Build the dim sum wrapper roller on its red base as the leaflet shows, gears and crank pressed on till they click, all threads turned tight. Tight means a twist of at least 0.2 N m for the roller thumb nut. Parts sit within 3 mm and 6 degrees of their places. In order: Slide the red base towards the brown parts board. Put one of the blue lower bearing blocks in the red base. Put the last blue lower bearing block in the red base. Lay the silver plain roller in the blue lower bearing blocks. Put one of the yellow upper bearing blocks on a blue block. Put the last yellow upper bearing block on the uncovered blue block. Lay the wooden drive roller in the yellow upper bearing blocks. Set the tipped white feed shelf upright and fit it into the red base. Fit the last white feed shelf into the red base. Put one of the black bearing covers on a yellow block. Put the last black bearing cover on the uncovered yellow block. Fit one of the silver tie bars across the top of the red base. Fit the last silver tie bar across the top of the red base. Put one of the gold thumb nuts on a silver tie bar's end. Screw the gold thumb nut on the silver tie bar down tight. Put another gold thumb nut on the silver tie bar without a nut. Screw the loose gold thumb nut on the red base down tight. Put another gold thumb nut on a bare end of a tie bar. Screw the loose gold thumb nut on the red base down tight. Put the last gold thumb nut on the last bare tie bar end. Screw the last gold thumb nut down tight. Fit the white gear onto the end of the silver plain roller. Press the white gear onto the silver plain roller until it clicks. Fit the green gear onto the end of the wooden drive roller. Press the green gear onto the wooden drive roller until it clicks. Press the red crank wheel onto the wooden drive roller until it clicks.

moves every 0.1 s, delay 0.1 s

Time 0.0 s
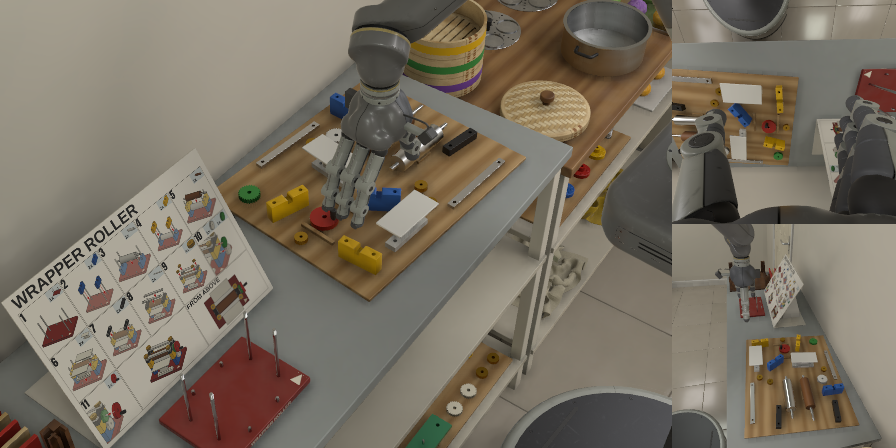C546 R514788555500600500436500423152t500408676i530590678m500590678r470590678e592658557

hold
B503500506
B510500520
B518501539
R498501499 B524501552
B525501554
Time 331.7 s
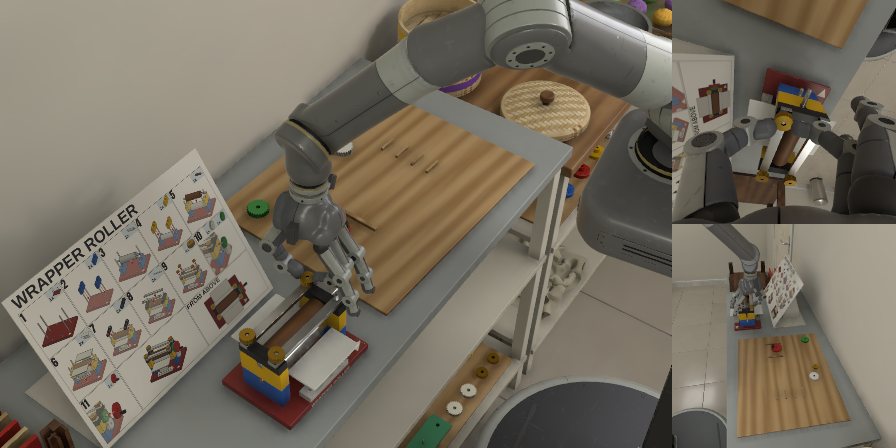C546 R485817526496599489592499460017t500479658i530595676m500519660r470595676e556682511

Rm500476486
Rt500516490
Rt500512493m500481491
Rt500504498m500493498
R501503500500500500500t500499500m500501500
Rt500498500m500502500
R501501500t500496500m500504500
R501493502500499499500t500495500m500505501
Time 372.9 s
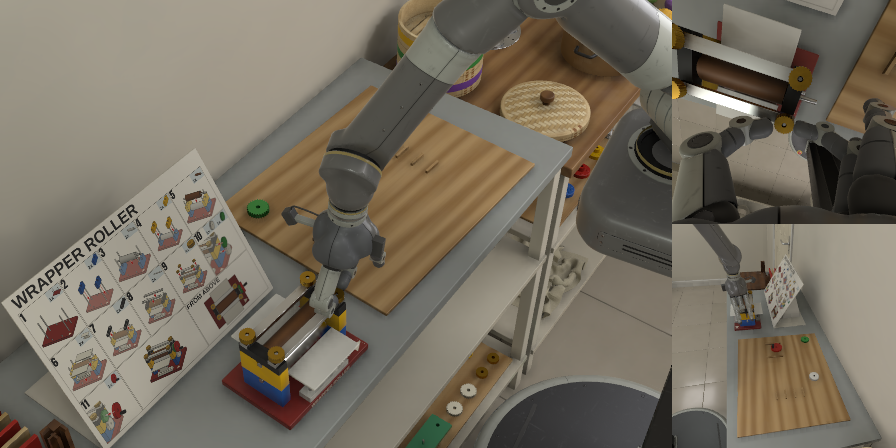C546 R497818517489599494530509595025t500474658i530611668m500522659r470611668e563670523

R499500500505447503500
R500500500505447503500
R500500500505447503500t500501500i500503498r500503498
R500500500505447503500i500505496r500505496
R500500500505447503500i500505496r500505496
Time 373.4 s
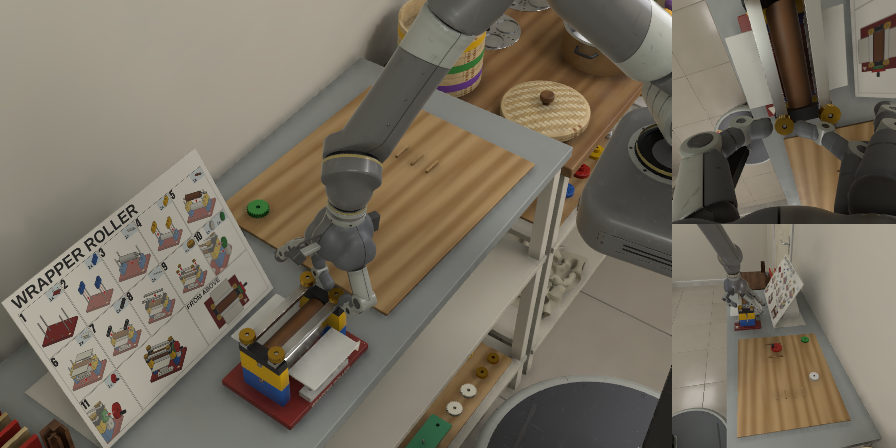C546 R497818517490599494434498575025t500474658i530618662m500523660r470618662e561669534

R500500500505447503500i500504497r500504497
R500499500505447504500
R500499500505448504500i500501499r500501499
R500500500506448503500
R500500499506447503500i500502498r500502498
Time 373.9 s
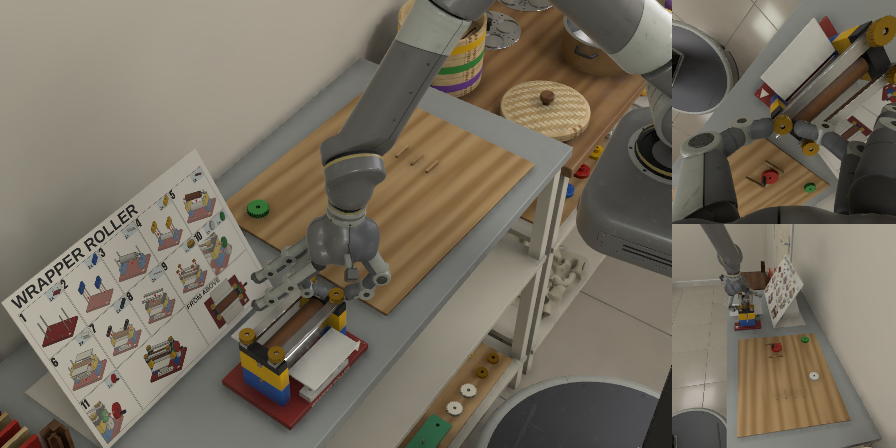C546 R497818517489599494405488472025t500475658i530623659m500523660r470623659e559671546

R500500499505447503500
R501500500505447503500
R500500501505447503500
R500501500505447503500e497508522
R501501500505447503500
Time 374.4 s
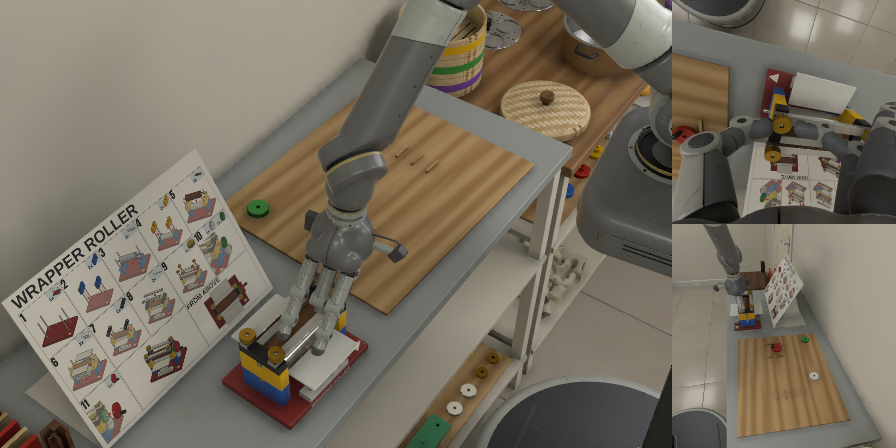C546 R497818517490599494465490407025t500475658i530623659m500523660r470623659e557673554

R501500500506447504500
R500500500506447504500
R501500500505447503500
R500500500505448503500
R500501501505452503500
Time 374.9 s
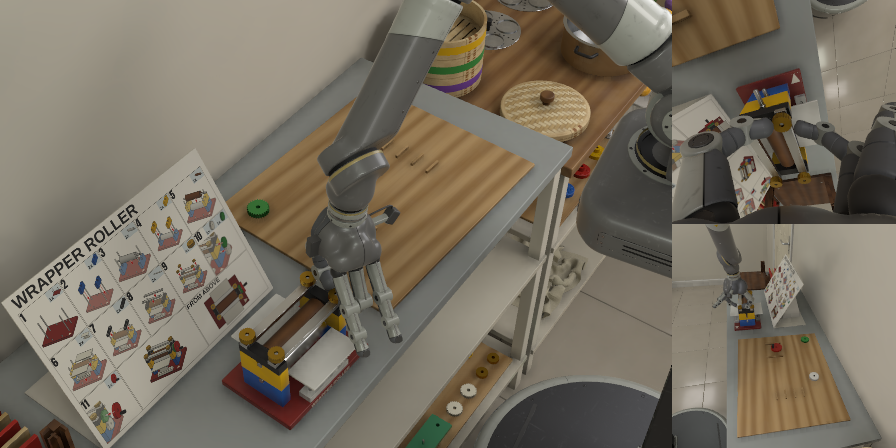C546 R497818517490599494562501422025t500475658i530623659m500523660r470623659e556677565

R500500500503469502500
R500500500501489501500
hold
R501500500
Rt500503500i500502498m500497500r500502498
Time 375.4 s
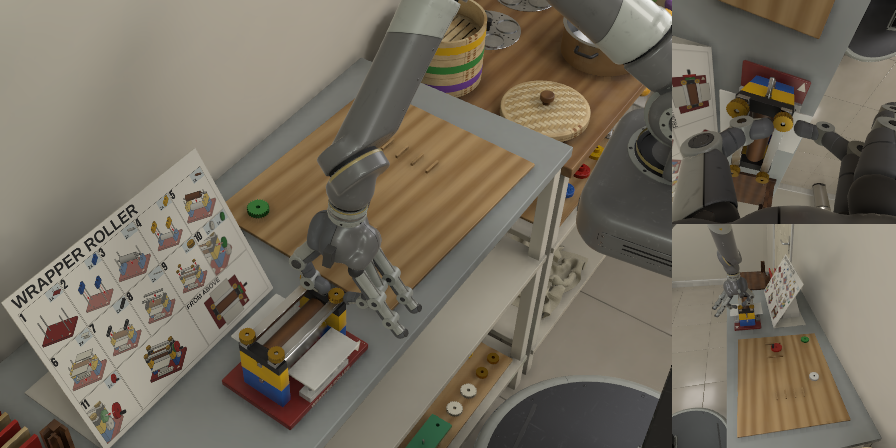C546 R497818517490599494591507459025t500475658i530623659m500523660r470623659e556679568

R500500500500501500500t500505500m500495500
R500500500500502500500
R500500500500502499500t500499500m500495500
R501500500499505499500t500502498m500495497r500502498
R501500500498521499500i500501499r500501499
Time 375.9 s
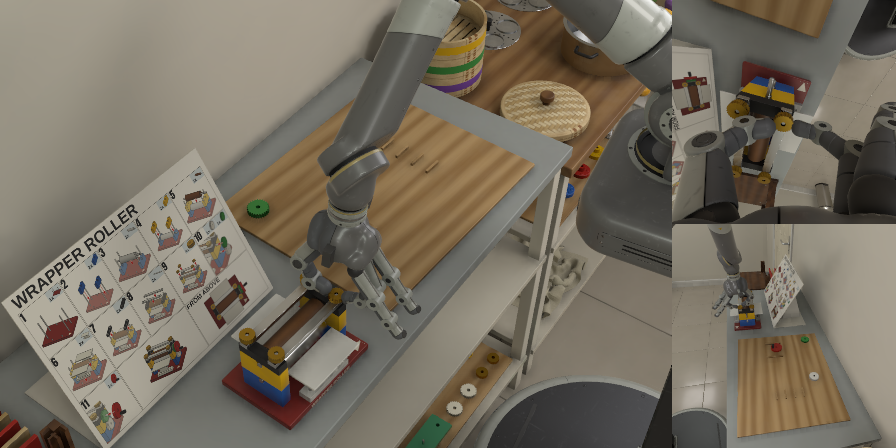C546 R497818517490599494590506456019t500477659i530622660m500519661r470622660e556679568

R500500500496540498500t500504498m500496498r500500499
R500501500495549497500i500499500
R500501500495550496500r500501499
R501501500495550496500
R501501499495550497500
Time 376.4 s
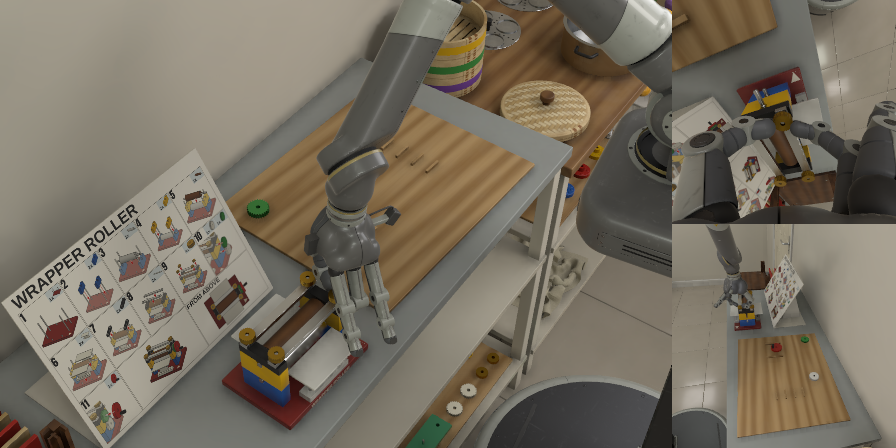C546 R497818517490599494542499409017t500477657i530618663m500518660r470617663e556676562

R502501499495550497500
R501501499494551497500i500505496m500496498r500503498e501496487
R501501499494551497500t500504499
R500501499495550497500t500503499
R500501498495550497500t500504499m500496498
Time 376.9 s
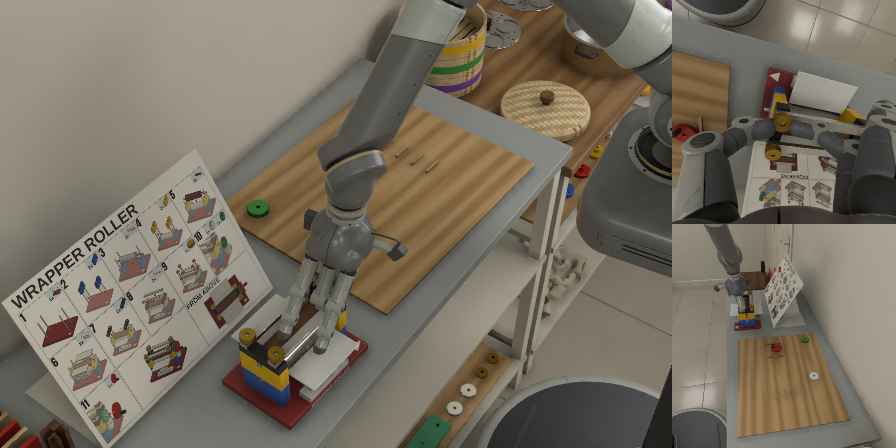C546 R497818518490599494441489420017t500478657i530618663m500518660r470620661e558672552

R500501498494550497500i500502498m500495498r500499500
R500501498494550497500i500501499m500494497r500499501
R500501498495550497500t500505499m500493497r500497502
R500501498495550497500t500505498m500492496r500496503
R500501498495550497500t500506498i500502498r500498502
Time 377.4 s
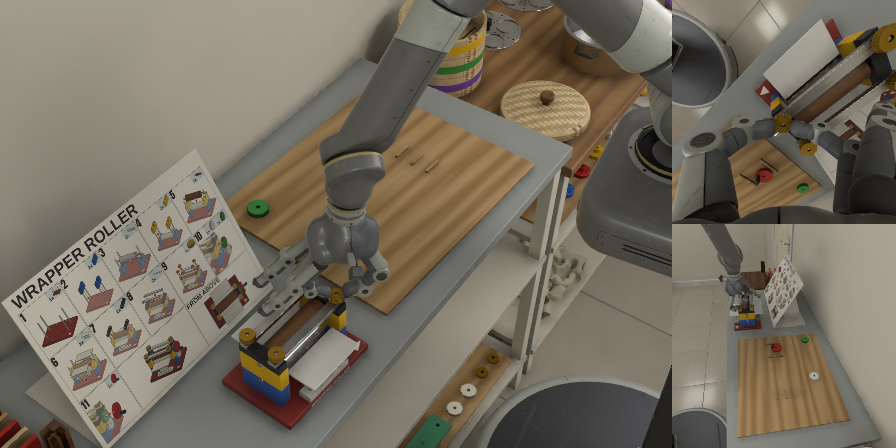C546 R497818518490599494401489494017t500478657i530617664m500518660r470619662e559670544

R500501499495550497500m500491495r500497502
R500501499495550497500
R500502498495550497500t500507497i500503498m500489495r500499501
R500502498495550497500r500498501
R501502498495550497500t500508496i500503498m500488495r500497502
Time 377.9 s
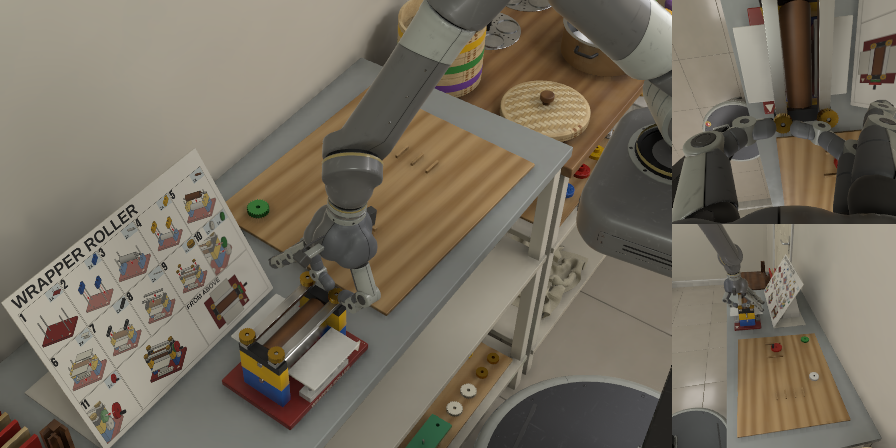C546 R497818518490599494446499584017t500478658i530616665m500518659r470616665e561669532

R501502498494550496500m500487494r500499500
R501502498494550496500t500509495i500499500m500486494r500498501
R502502498495551497500
R502502498495551497500t500510495m500484493r500497502e503502480
R501502498495549497500
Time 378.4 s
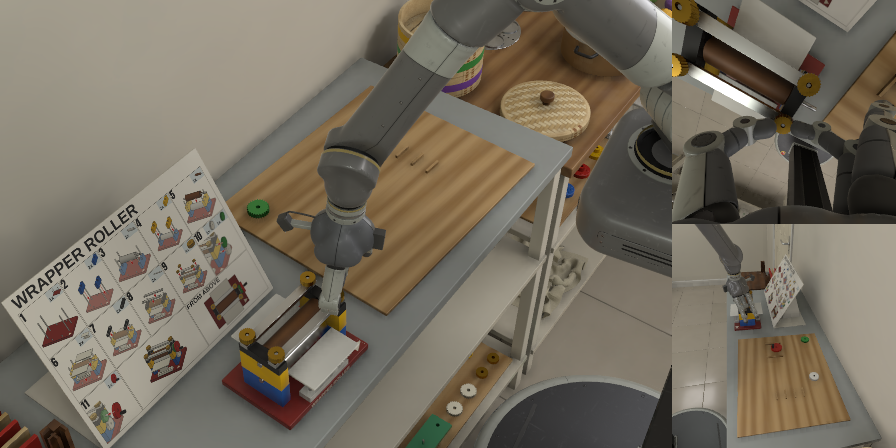C546 R497818518490599494529509595016t500478658i530614666m500518659r470612667e563669523

R501502498496540497500t500510494i500504497m500483492r500497502
R501502497497529498500
R500502498498523498500t500512493i500504497m500481490
R500502498498522498500
R500501499498522499500t500512493i500502498m500480490r500498501
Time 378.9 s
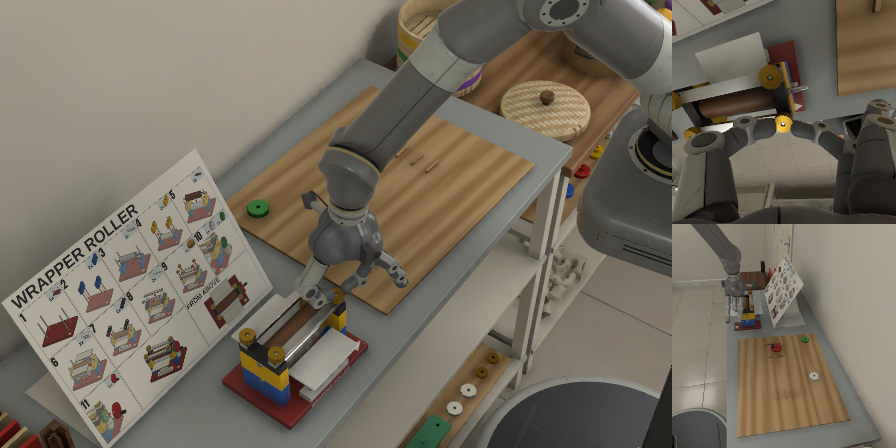C546 R497818518490599494583512555016t500478658i530612667m500518659r470609669e564671515

R500501498498522499500
R500502499498522499500t500513492i500502498m500479488r500497502
R499502499498522498500
R499502499498522498500
R500502500498522499500t500515491i500505497m500477487r500498501
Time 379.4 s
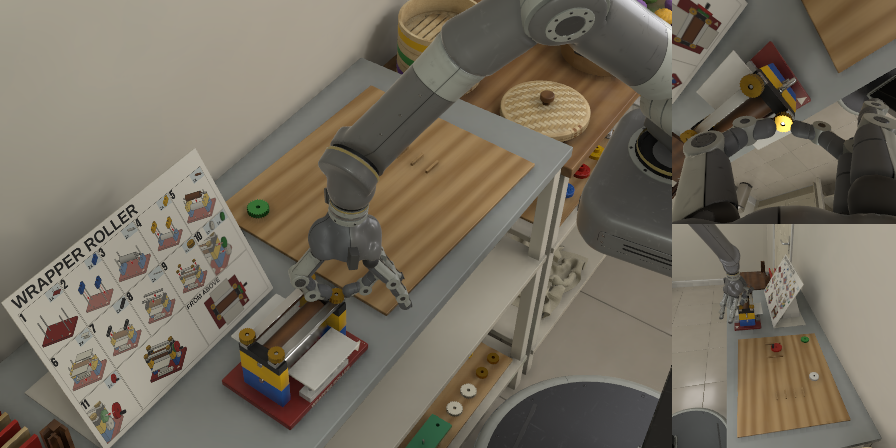C546 R497818517490599494599511513017t500478658i530608670m500518659r470606670e565673509

R500502500498522499500e500503494
R500502501498521498500t500516490i500504497m500476486r500498501
R500502501498514499500
Ri500499501m500475485r500498501
Rt500517490i500497502
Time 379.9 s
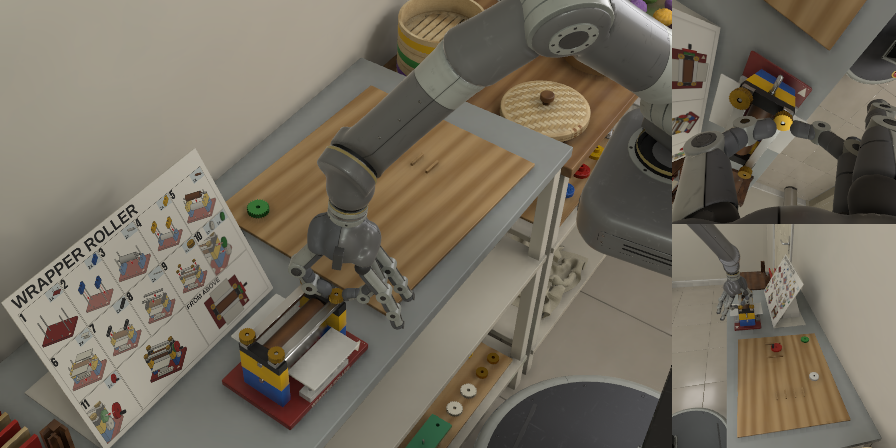C546 R497818517490599494598509481016t500478658i530612667m500518659r470604671e566673506

Rt500517489m500474484r500498501
hold
Rt500518488i500498501m500473483r500498501
R500502501500502499500i500497501m500472483r500497502
R500502500499508499500t500519488i500496502m500472482r500496502
R500502500499514499500t500518488i500494503m500473483r500495502e501506489
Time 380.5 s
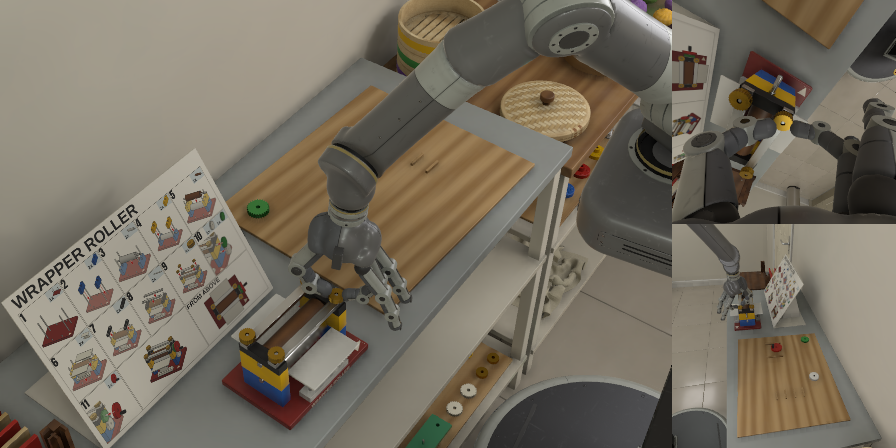C546 R497818517490599494598509480016t500478658i530608670m500518659r470601673e566673506

R500502500499512499500t500517489i500492504m500474484r500496502e502507486
Rt500516490m500475485r500497502
Ri500493503m500476486r500498501e500504494
Ri500495502
Ri500496502
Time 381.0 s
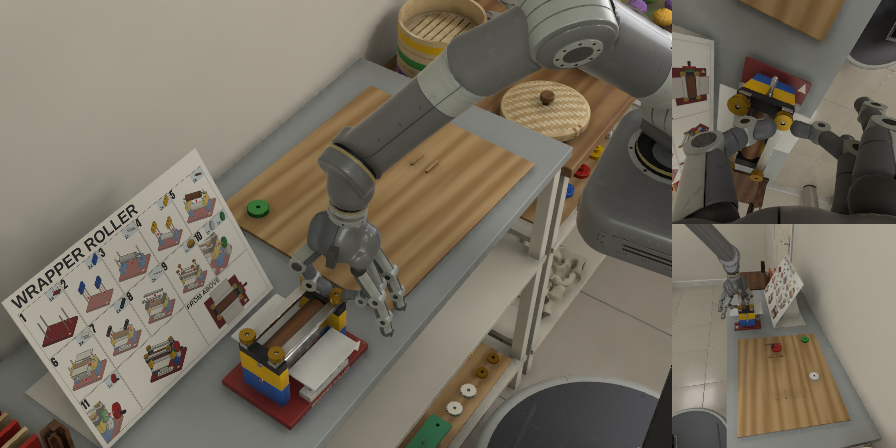C546 R497818517489599494594508467016t500478658i530598675m500518659r470596676e567675501

Rt500515491m500477487
Rt500512493m500481490
R501502501500500500500t500505498i500501500m500492497
R501502501500496500500t500499500i500501499m500501500
R501502501502482500500t500498500m500502500
R500502501504466501500t500496500m500504500
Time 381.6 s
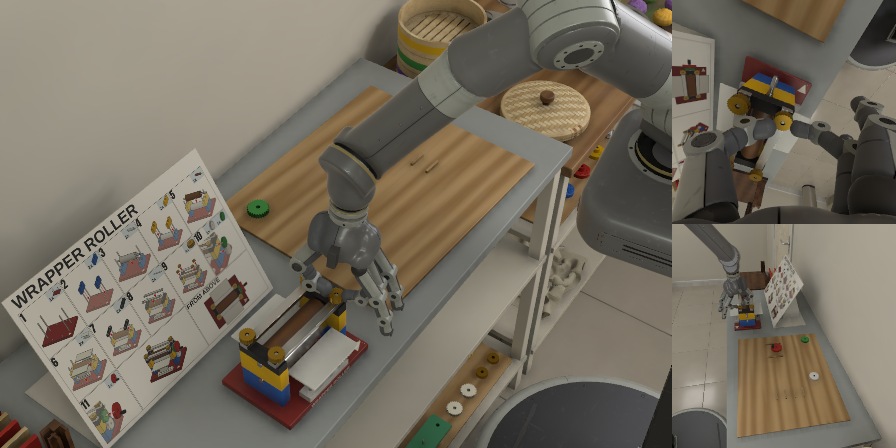C546 R497818517489599493595508469016t500478658i530596676m500518659r470595676e567675502

R500501501504458503500t500496500m500504500
R500500501504457503500m500503500
R500499501504458503500
R500500500504458502500i500512494r500513493
R500500500504458502500i500520489r500520489
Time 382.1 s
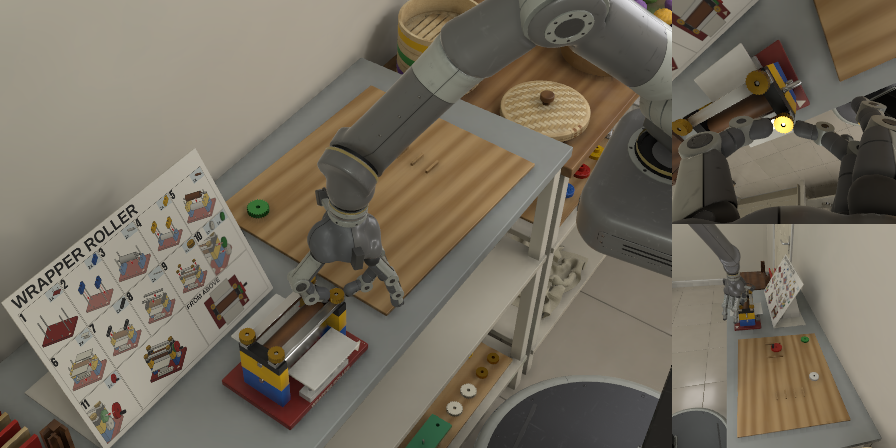C546 R497818517490599494590512542025t500474658i530596675m500522659r470595676e565672511

R499500501504460503500t500501500i500517490m500501501r500520488
R500500501502474502500t500501500i500517488r500515490
Ri500512491r500512491
R500499499500499500500
Ri500505496r500505495
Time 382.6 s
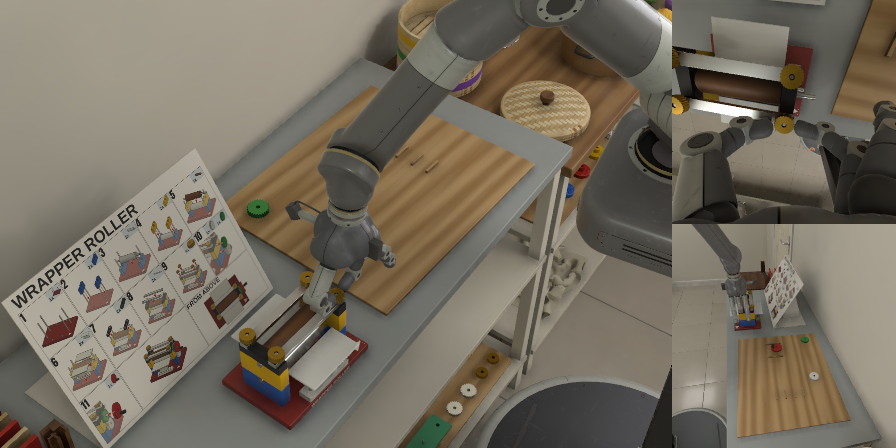C546 R497818517490599493553511584025t500475658i530620661m500523660r470619662e563670518

Rt500503500m500496500r500502498
R502500501500502500500t500505500m500495500
R503500501500503500500m500495500
R502500501t500504500m500501500
R501500501500503500500t500501499m500495498
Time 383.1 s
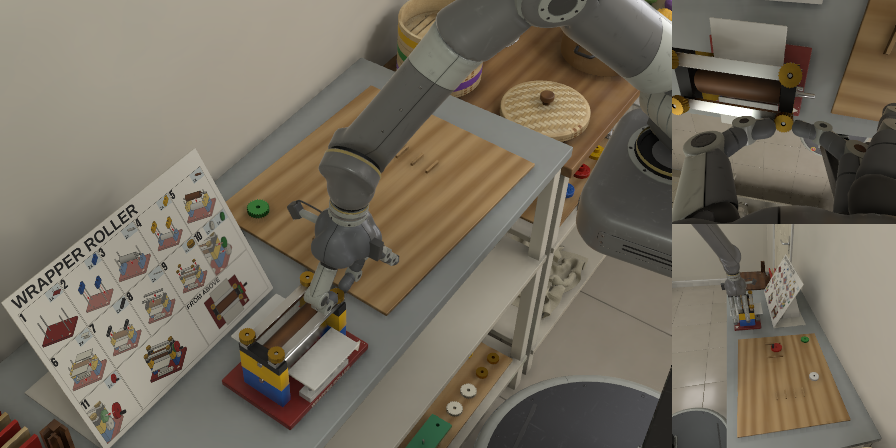C546 R498818517490599494555511583018t500478658i530624657m500520661r470622660e564670517

R501501500499510499500t500510494i500496503m500482490r500500499
R501501500498517498500t500518488i500493506m500470480r500496503
R501501501498520498500t500521486i500493506m500467476r500493506
R500501501498522499500i500492506r500493505
R500501501498522499500t500523485i500492506m500466476r500495503
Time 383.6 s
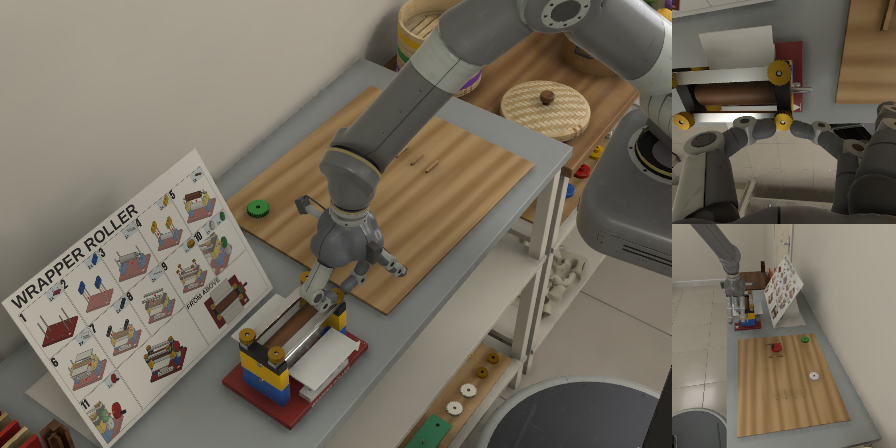C546 R498818517490599494574512566016t500478658i530618662m500518659r470614666e565671514

R500501501498523498500i500492506r500496503
R500502502498523498500i500492505r500493504
R500502502498523498500i500492505r500492505
R500502502498524498500i500492505r500496502
R500502502498524498500i500492505m500467477r500496502
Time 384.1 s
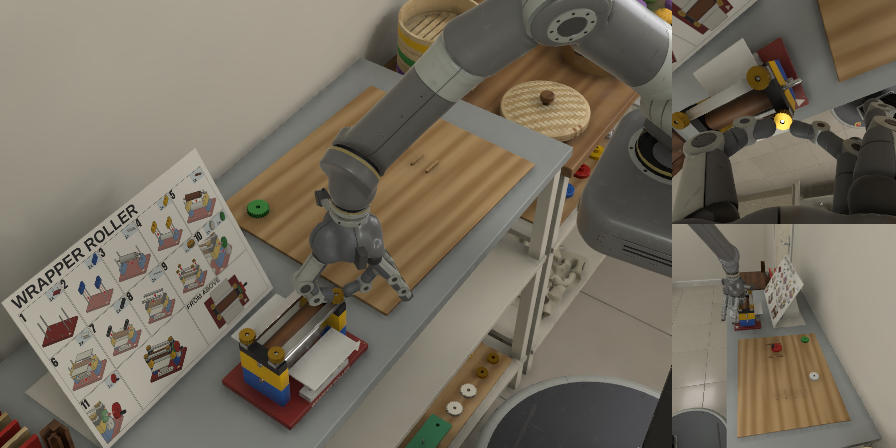C546 R498818517490599493593512535016t500478659i530607670m500517660r470605671e566672510

R501502502498524499500t500524483r500496502
R501503502498524499500
R501503503498523498500i500499500r500495502e499504494
R501503504498522498500
R502503505498515498500
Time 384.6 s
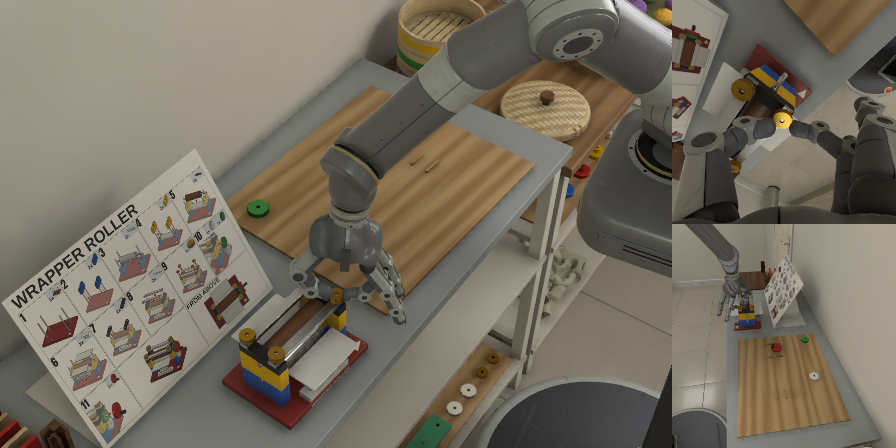C546 R497817516489599493599510490016t500478659i530599675m500517659r470599675e567674504

R502503505499507499500i500498501r500496501
hold
Ri500496501
hold
hold
R502503505500510499500t500523483i500499501m500469479
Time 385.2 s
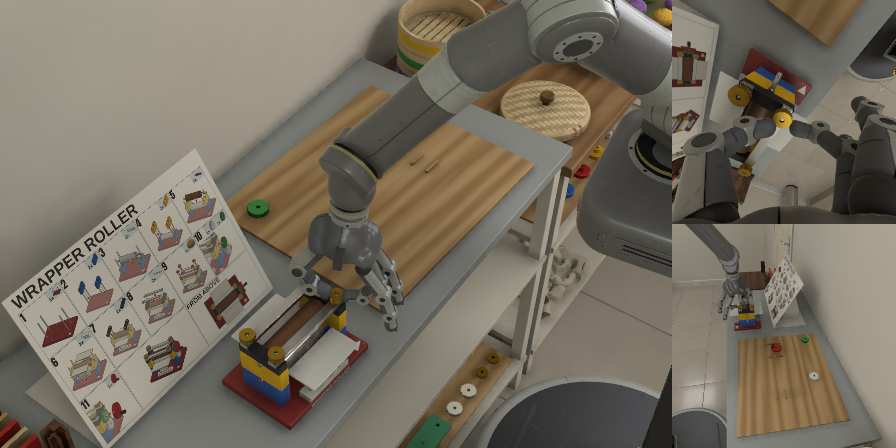C546 R497817516489599493598509482016t500478659i530595676m500517659r470594676e567674504

R502503505499517498500t500521485m500471482
R503503505499513498500t500520486m500473484
R503503505500507499500t500519487i500499500m500474485
Rm500476485
Rt500518487m500476486
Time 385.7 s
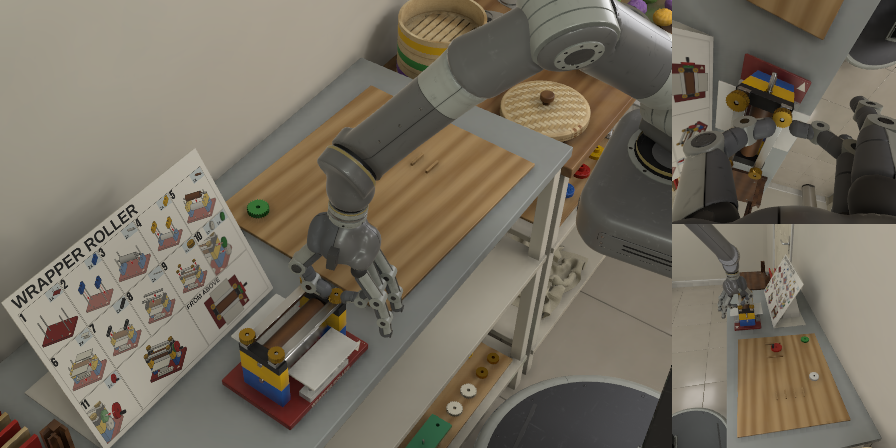C546 R497817516489599494594508467016t500478659i530595677m500517660r470594676e567675501

Rt500518488m500477487
hold
Rt500514491m500483491
R504503506500501499500t500505497m500494497
Rt500499500m500501500
Rt500498500m500502500
R503501506t500497500m500504500
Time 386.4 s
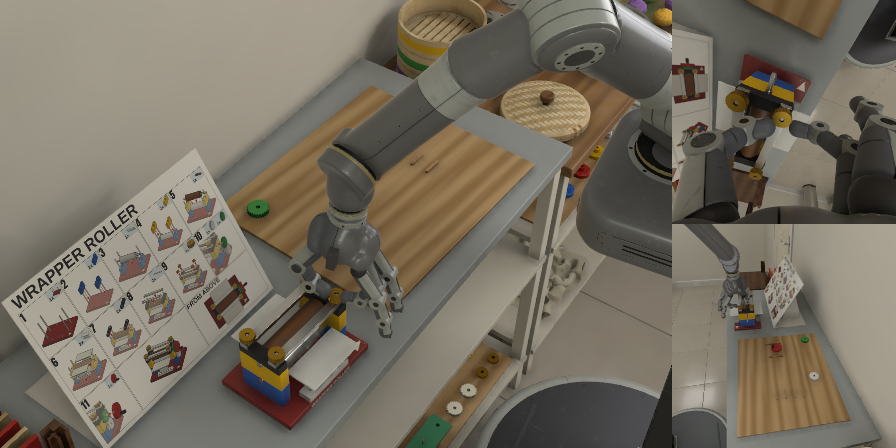C546 R497817516490599493594508467016t500477659i530594676m500516659r470594676e567675501

R502492504500500500500t500495500m500505500
R501484506500497500500t500489499i500514493m500512500r500513493
R501485520500487500500t500488500i500517491m500514500r500517491
R500492537500477499500t500491500i500521488r500522488
R499501548500470499500i500518488r500515490
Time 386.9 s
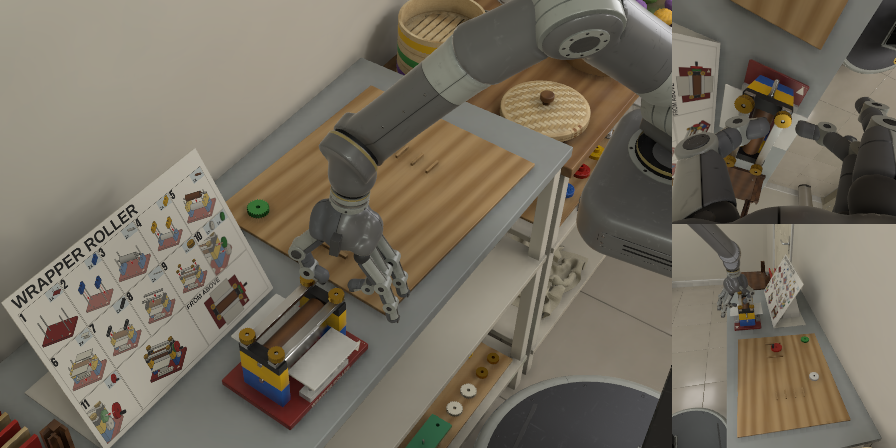C546 R498813521490599493596508475036t500468659i530604672m500527660r470603671e568671505

R499507552500467499500t500499499i500514490r500512491
R500509553500466499500i500508493r500509493
R500510554500466499500i500504496
R500510554500466499500i500503497
R500510553501466499500
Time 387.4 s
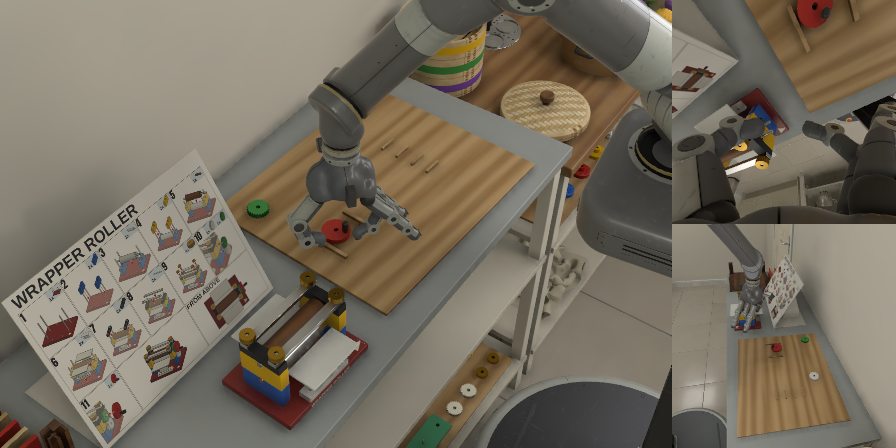C546 R498817552499599490591505541046t500464658i530620661m500533660r470625657e556674533

R500510553501466500500
R500510552501466500500i500505496
R500510553501466500500r500501499
R500510553501466500500
R501510553501466500500i500501499
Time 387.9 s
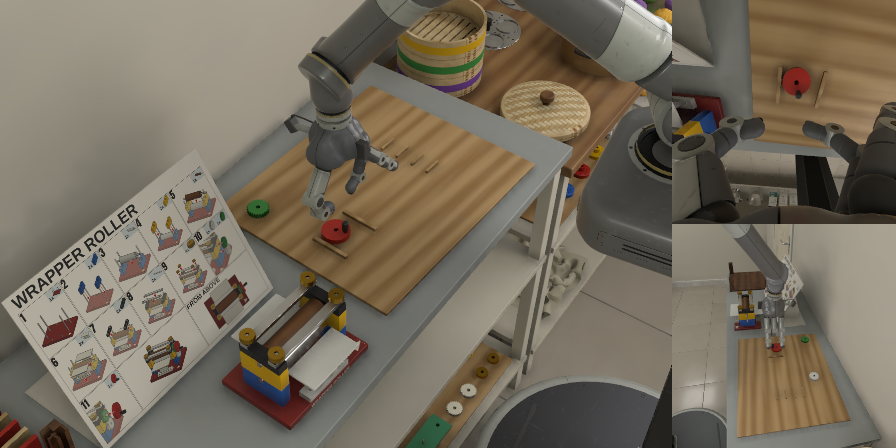C546 R498822578505600492552504585046t500464658i530624658m500533660r470624658e552679550

R501510552501466500500
R500509552501466500500
R500509553501466501500
R500510553501466501500
R501510553501466501500
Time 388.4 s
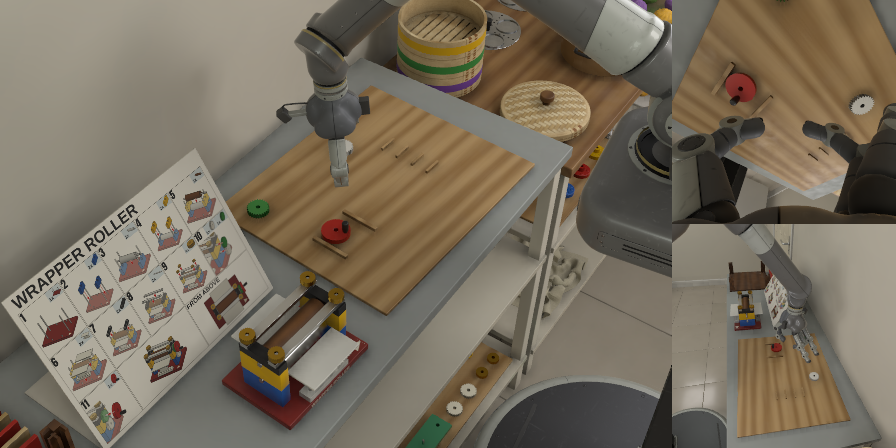C546 R498827610508600499483503598046t500464658i530625657m500533660r470624658e550690574

R501510552501466501500
R501510552501466502500
R500511548501469502500
R501512541501474501500
R500515525501484501500
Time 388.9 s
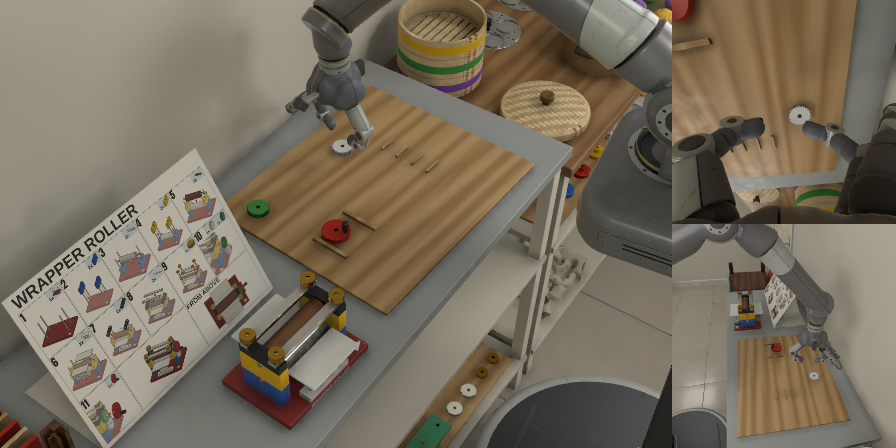C546 R498833636506600504432501573046t500464658i530625657m500533660r470623658e553698589

R500516511501493501500
R500510503
R500503501501499500500
R500500500
hold
